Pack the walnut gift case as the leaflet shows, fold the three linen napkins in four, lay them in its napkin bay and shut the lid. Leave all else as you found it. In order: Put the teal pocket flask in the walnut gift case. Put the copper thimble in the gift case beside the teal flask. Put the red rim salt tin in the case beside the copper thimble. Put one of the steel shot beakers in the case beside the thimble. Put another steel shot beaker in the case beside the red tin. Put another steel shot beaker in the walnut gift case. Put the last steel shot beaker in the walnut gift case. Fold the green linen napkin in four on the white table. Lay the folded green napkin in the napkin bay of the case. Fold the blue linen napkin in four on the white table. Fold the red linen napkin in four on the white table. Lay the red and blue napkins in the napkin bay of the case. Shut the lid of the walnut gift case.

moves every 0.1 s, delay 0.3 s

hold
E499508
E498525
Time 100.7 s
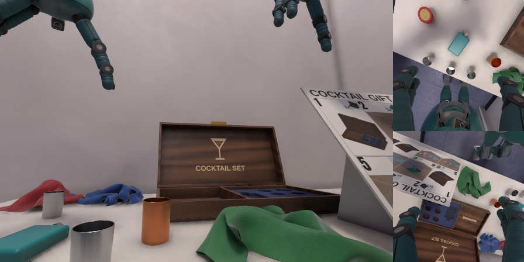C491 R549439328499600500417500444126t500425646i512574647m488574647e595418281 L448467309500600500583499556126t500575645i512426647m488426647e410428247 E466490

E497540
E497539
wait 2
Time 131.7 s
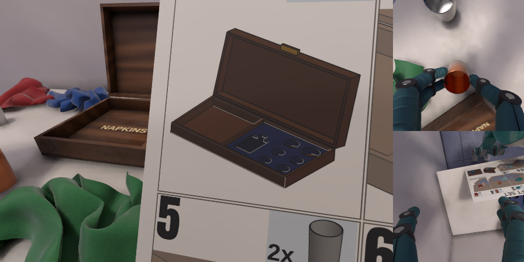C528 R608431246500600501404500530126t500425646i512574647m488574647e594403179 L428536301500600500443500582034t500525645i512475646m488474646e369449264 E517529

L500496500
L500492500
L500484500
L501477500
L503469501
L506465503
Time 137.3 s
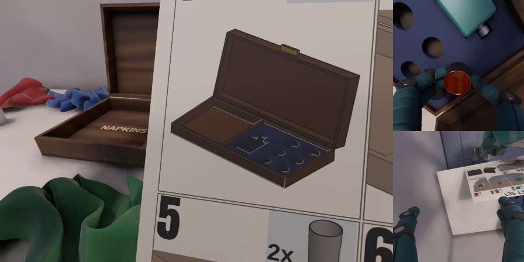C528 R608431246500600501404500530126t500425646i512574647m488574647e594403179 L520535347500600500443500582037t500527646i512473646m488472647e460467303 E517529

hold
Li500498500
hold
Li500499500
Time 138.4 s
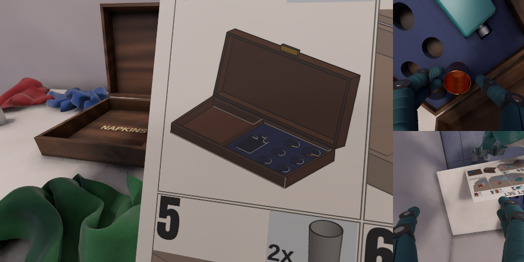C528 R608431246500600501404500530126t500425646i512574647m488574647e594403178 L520533347500600500443500582060t500539646i512462646m488462647e460466303 E517529

L492473499
L479477497
L466484495
L456492494
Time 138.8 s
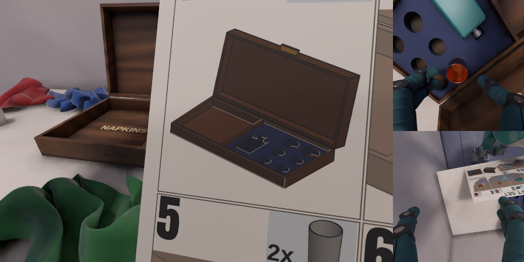C528 R608431246500600501404500530126t500425646i512574647m488574647e594403178 L518523347500600500443500582063t500541645i512460646m488461647e457461304 E517529

L452498493
L451500493
L452500493
L452500493
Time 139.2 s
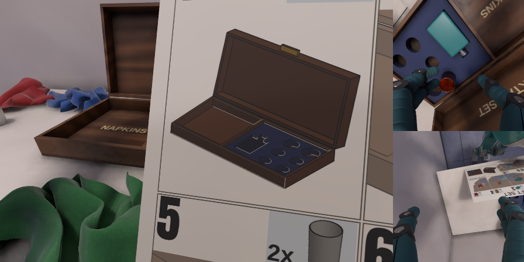C528 R608431246500600501404500530126t500425646i512574647m488574647e594403179 L501519345500600500443500582063t500541645i512460646m488461647e437456305 E517529

L451500493e456493489
L451500494
L451499494
L451500493
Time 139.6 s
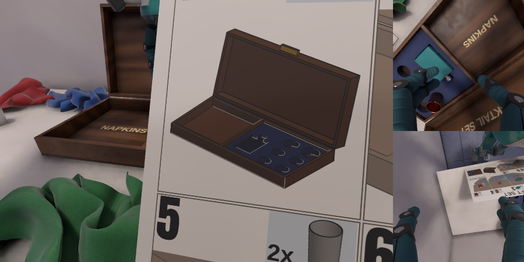C528 R608431246500600501404500530126t500425646i512574647m488574647e594403178 L480519342500600500443500582063t500541645i512460646m488461647e416454302 E517529

L451500493
L452499493
L452499493
L452500493
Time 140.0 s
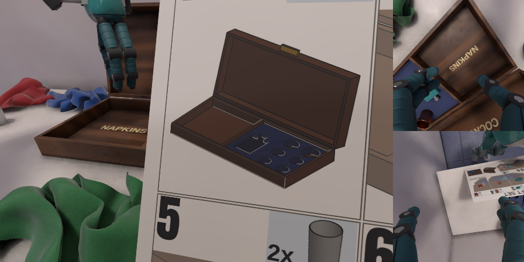C528 R608431246500600501404500530126t500425646i512574647m488574647e594403178 L458518339501600501443500582063t500541645i512460646m488461647e398452294 E517529

L451500493
L451499494
L451500494
L452500493
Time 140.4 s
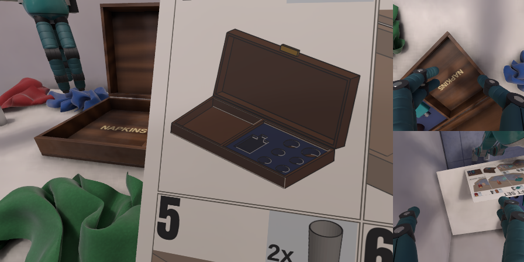C528 R608431246500600501404500530126t500425646i512574647m488574647e594403178 L437518336500600500443500582063t500541645i512460646m488461647e384451284 E517529

L451500493
L451499493
L451499493
L452500493
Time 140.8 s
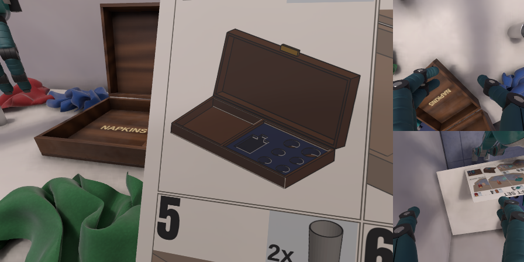C528 R608431246500600501404500530126t500425646i512574647m488574647e594403178 L416518333500600500443500582063t500541645i512460646m488461647e374449272 E517529

L451500493
L451500494
L452500494
L452499493
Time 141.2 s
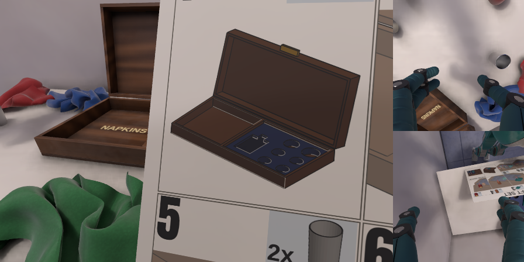C528 R608431246500600501404500530126t500425646i512574647m488574647e594403178 L395518330500600500443500582063t500541645i512460646m488461647e368447261 E517529

L451499493
L451500493
L452501493
L457505494
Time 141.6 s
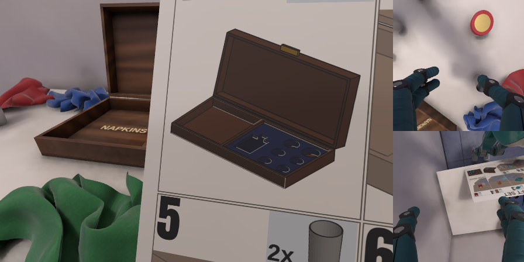C528 R608431246500600501404500530126t500425646i512574647m488574647e594403178 L374518327501600500443500582063t500541645i512460646m488461647e365445254 E517529

L464512495
L478518497
L490521499
L497517500
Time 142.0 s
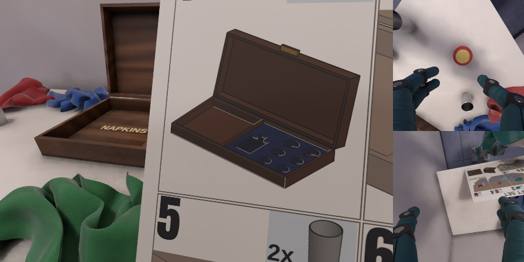C528 R608431246500600501404500530126t500425646i512574647m488574647e594403178 L355520325501600500443500582063t500541645i512460646m488461647e365445252 E517529

L500510500
L501504500
hold
hold
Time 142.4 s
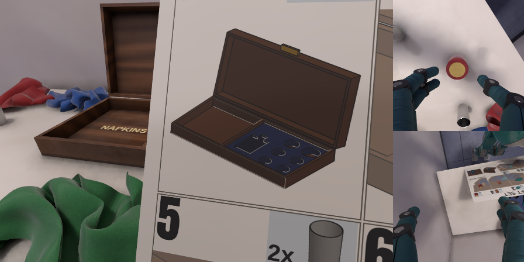C528 R608431246500600501404500530126t500425646i512574647m488574647e594403178 L353527325500600500443500582063t500541645i512460646m488461647e365447254 E517529

L500503500
L500507500
L500512499
L500516499
L500518499
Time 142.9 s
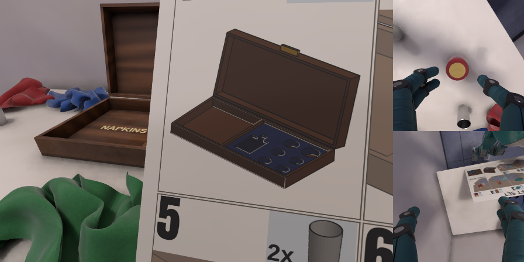C528 R608431246500600501404500530126t500425646i512574647m488574647e594403178 L353529325500600500443500582063t500541645i512460646m488461647e365447254 E517529

L500517499
L500513500
L500508500
L500504500
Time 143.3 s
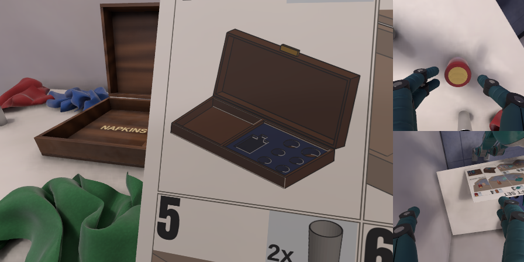C528 R608431246500600501404500530126t500425646i512574647m488574647e594403179 L353535324500600500443500582063t500541645i512460646m488461647e365449256 E517529

hold
hold
hold
Lt500492500i500508500m500508500
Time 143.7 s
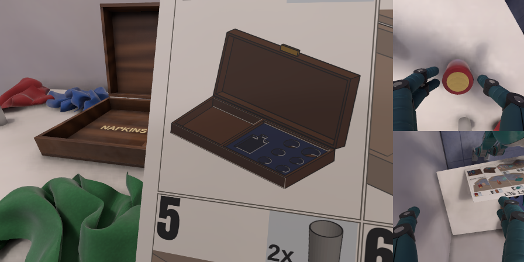C528 R608431246500600501404500530126t500425646i512574647m488574647e594403178 L353539324500600500443500582063t500541645i512460646m488461647e365449257 E517529

Lt500488500i500512500m500512500
Lt500488500i500512500m500512500
Lt500498500i500501500m500502500
Lt500496499i500502500m500503499
Lt500492498i500505499m500506498
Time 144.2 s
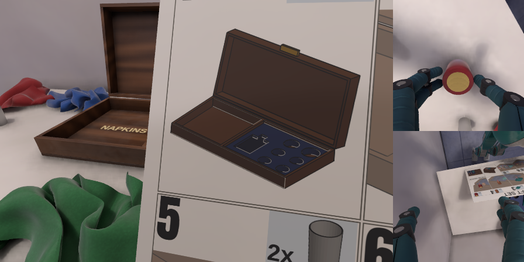C528 R608431246500600501404500530126t500425646i512574647m488574647e594403178 L353539324500600500443500582044t500531646i512470646m488470647e365449257 E517529

Lt500489497i500508498m500508498
hold
Lt500489497i500509498m500509498
Li500508499
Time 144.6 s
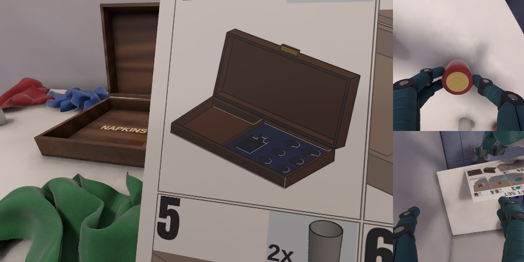C528 R608431246500600501404500530126t500425646i512574647m488574647e594403178 L353539324500600500443500582042t500529645i512470646m488471646e365449257 E517529

hold
hold
L500497500
L500492500
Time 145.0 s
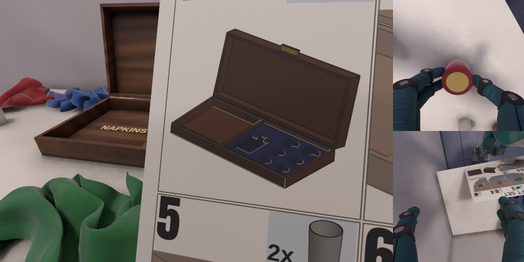C528 R608431246500600501404500530126t500425646i512574647m488574647e594403178 L353539324500600500443500582041t500529645i512470646m488471646e365449257 E517529

L500485500
L500478500
L500471500
L502465500
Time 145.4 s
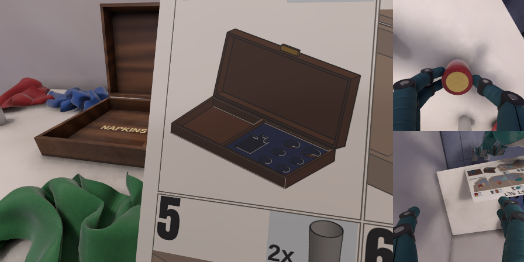C528 R608431246500600501404500530126t500425646i512574647m488574647e594403178 L353535324500600501443500582041t500529645i512471646m488471646e365448256 E517529

L509464501
L518466503499500500500
L530476504
L541486505
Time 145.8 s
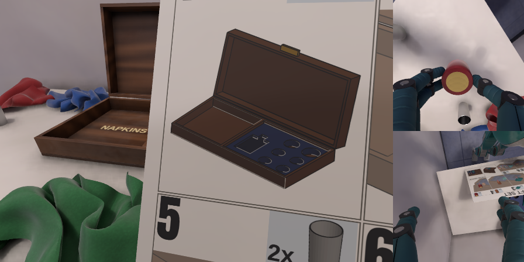C528 R608431246500600501404500530126t500425646i512574647m488574647e594403178 L354521324500600501443499582041t500529645i512471646m488471646e365445252 E517529

L546495505
L548499506
L548500506
L548500506
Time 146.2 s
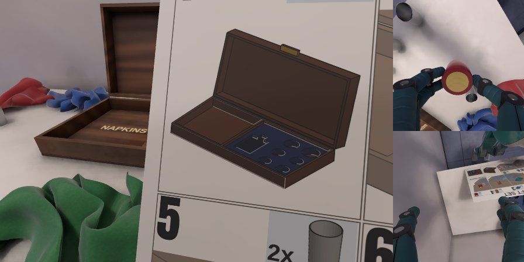C528 R608431246500600501404500530126t500425646i512574647m488574647e594403179 L370514326500600500443500582041t500529645i512471646m488471646e365444252 E517529

L549500506
L549500506
L548500506
L548500506e511503523
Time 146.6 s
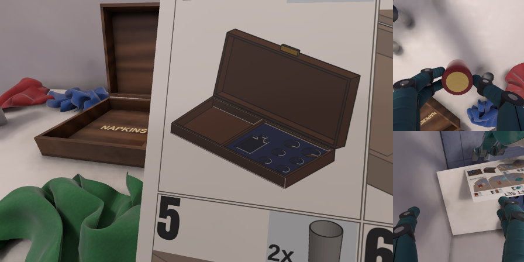C528 R608431246500600501404500530126t500425646i512574647m488574647e594403178 L391514328500600500443500582041t500529645i512471646m488471646e367446258 E517529

L548500505
L548499506
L548501505
L549500506
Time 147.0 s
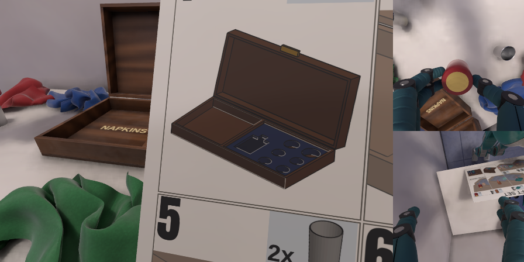C528 R608431246500600501404500530126t500425646i512574647m488574647e594403178 L412514331500600500443500582041t500529645i512471646m488471646e372448268 E517529

L548500506
L548500506
L548500506
L548500505
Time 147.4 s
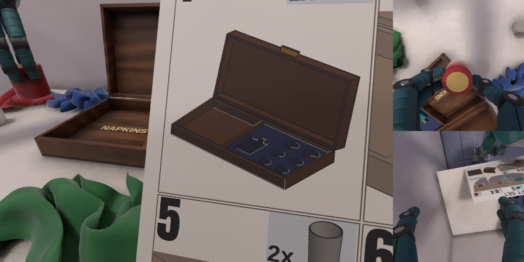C528 R608431246500600501404500530126t500425646i512574647m488574647e594403178 L433514333500600499443500582041t500529645i512471646m488471646e381452280 E517529

L548499506501500499500
L548500506
L548500506e537501522
L548500505
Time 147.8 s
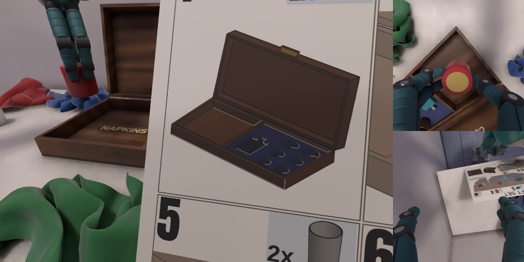C528 R608431246500600501404500530126t500425646i512574647m488574647e594403178 L454514336500600500443500582041t500529645i512471646m488471646e393455292 E517529

L548499505
L548499506
L548500506
L548500506
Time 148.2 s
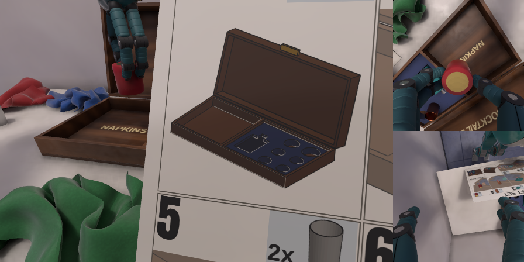C528 R608431246500600501404500530126t500425646i512574647m488574647e594403179 L475514338500600500443501582041t500529645i512471646m488471646e410456300 E517529

L548500506t500490498i500509498
L548500505
L548500505
L548499506501500500500
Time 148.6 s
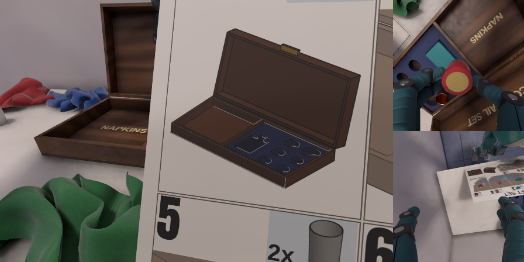C528 R608431246500600501404500530126t500425646i512574647m488574647e594403178 L496514341501600499443501582041t500529645i512471646m488471646e430457305 E517529

L548500506
L548500505
L545500504
L541501503
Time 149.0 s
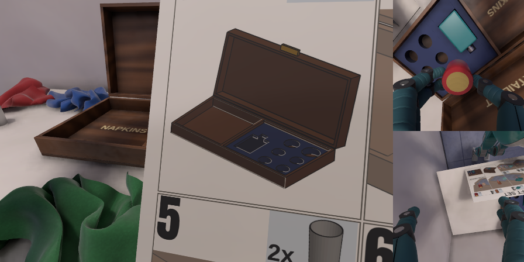C528 R608431246500600501404500530126t500425646i512574647m488574647e594403178 L517514343500600499443501582041t500529645i512471646m488471646e453458304 E517529

L531508502
L520517502
L509521502
L503521501
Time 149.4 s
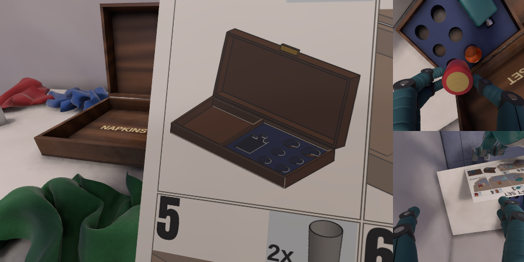C528 R608431246500600501404500530126t500425646i512574647m488574647e594403178 L534515344500600499443501582041t500529645i512471646m488471646e476460296 E517529

L500516501
L500510500
L500504500
hold
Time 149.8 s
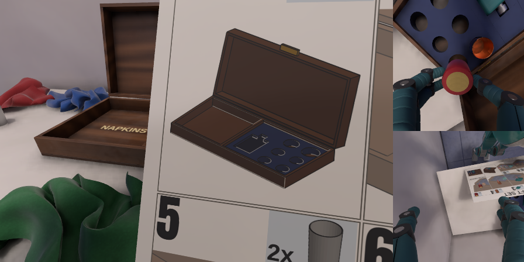C528 R608431246500600501404500530126t500425646i512574647m488574647e594403178 L536524344500600500443500582041t500529645i512471646m488471646e481465294 E517529

hold
hold
L500503500
L500506500
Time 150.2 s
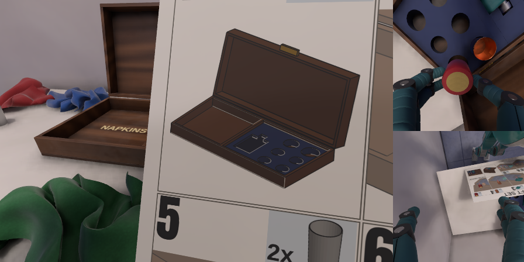C528 R608431246500600501404500530126t500425646i512574647m488574647e594403178 L536525344500600500443500582041t500529645i512471646m488471646e480466294 E517529

L500510500
L499512500
L500511499
L500509500
L500509500
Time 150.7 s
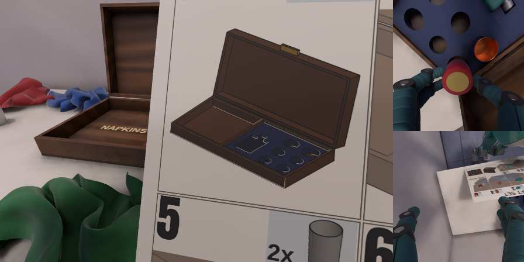C528 R608431246500600501404500530126t500425646i512574647m488574647e594403179 L536528344500600500443500582041t500529645i512471646m488471646e480468294 E517529

L500510500
L500509500
L500509500
L500507500
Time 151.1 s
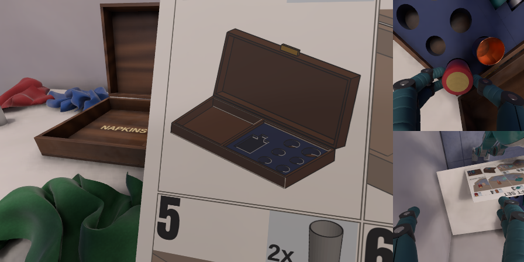C528 R608431246500600501404500530126t500425646i512574647m488574647e594403178 L536533344500600500443500582041t500529645i512471646m488471646e481470294 E517529

L500506500
hold
hold
hold
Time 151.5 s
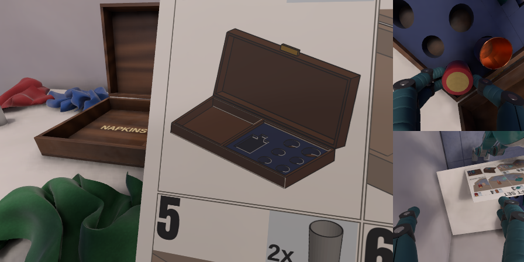C528 R608431246500600501404500530126t500425646i512574647m488574647e594403178 L536536344501600500443500582041t500529645i512471646m488471646e481472293 E517529

L500501500t500495499i500504499m500504500
Lt500499500i500501500m500500501
Lt500502500i500499500m500499500
Lt500503500i500497500m500497500
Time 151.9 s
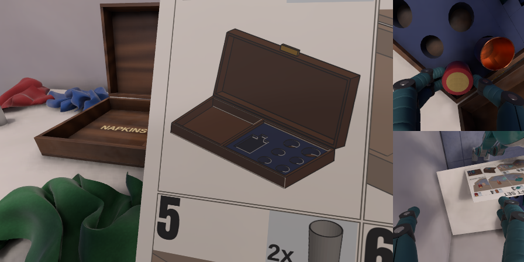C528 R608431246500600501404500530126t500425646i512574647m488574647e594403178 L536537344500600500443500582043t500530645i512470646m488471647e481472293 E517529

Lt500504500i500496500m500496500
Lm500495500
Lm500495500
Lm500495500
Lm500494500
hold
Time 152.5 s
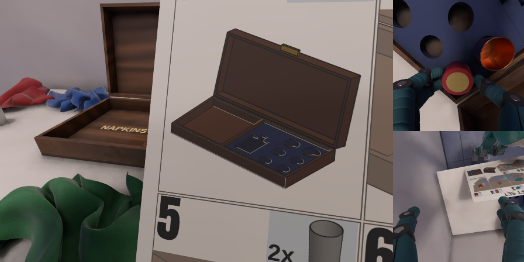C528 R608431246500600501404500530126t500425646i512574647m488574647e594403179 L536537344500600500443500582050t500534645i512466646m488469646e481472293 E517529

Lm500494500
Lm500494501
Lm500493501
L501498499t500503500i500497500m500490501
L501495499m500489501
L501489500t500503500m500489501
L501481500m500492501
L499474501m500502500
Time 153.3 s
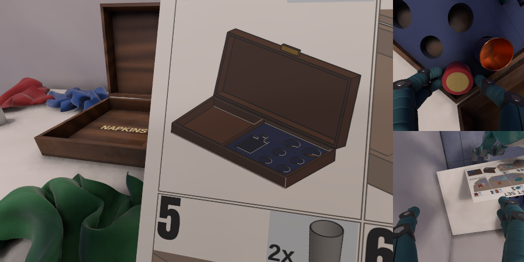C528 R608431246500600501404500530126t500425646i512574647m488574647e594403178 L536536344500600500443500582055t500536645i512465646m488464646e481471294 E517529

L498472501m500506500
L494472499
L485473498
L473480497
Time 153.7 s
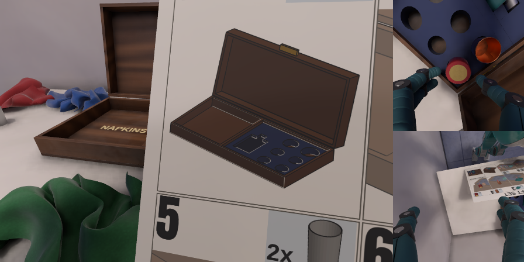C529 R608432247500600501404500529126t500425646i512574647m488574647e594404180 L535527345501600500442500582059t500538645i512464646m488460647e479467295 E517529

L462489495
L456496494
L454498494
L454499494
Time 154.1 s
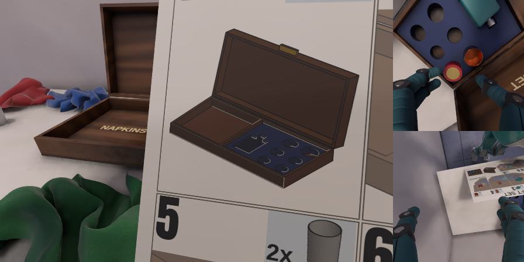C528 R608432247500600501404500529126t500425646i512574647m488574647e594404180 L524518344500600501442500582058t500538645i512464646m488463647e461461303 E517529

L453499495
L452499498
L451500500
L451501502
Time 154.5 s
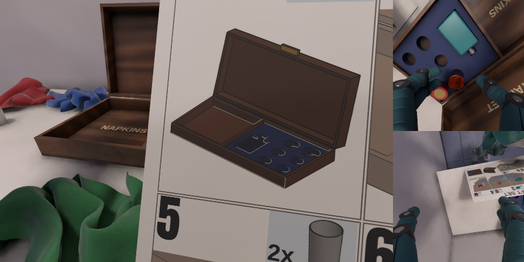C528 R608431246500600501404500530126t500425646i512574647m488574647e594403178 L505516340501600501443500582058t500538645i512464646m488463647e438458306 E517529

L450501503
L450500504
L450501504
L450501503
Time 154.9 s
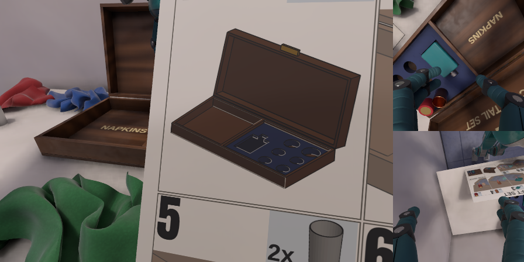C528 R608431246500600501404500530126t500425646i512574647m488574647e594403178 L484517341501600501443500582058t500538645i512464646m488463647e418458303 E517529

L450501503
L450500504
L450500504
L450501503
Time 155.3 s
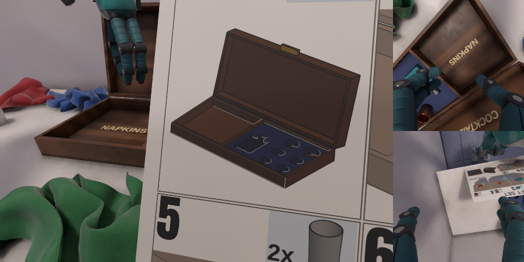C528 R608431246500600501404500530126t500425646i512574647m488574647e594403178 L462517343501600501443500582058t500538645i512464646m488463647e402457297 E517529

L449501504
L449501504499500501500
L450500504e480494482
L450500504e482493482
